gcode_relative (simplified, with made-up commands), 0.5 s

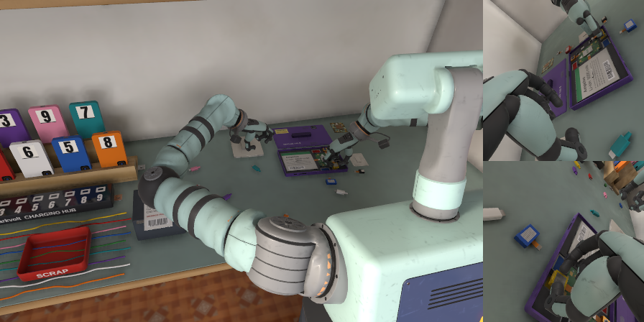R 535 -99 16, -2 0 -100, 16 99 0, 6, tips 14 26 91, 16 52 92, 5 38 53. L 611 125 72, 4 -17 -98, -25 95 -18, 19, tips 14 -17 90, 14 -62 91, 6 -37 62. Base. Camera -170 377 683, 75 -19 -63, -23 -97 1

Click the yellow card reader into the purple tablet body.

T1 G91 G1 X-0.5 Y-0.9 Z-9.2 A0.0 B0.0 C-0.5 S0.0
T2 G91 G1 X0.0 Y0.0 Z0.0 A0.0 B0.0 C0.0 S19.0
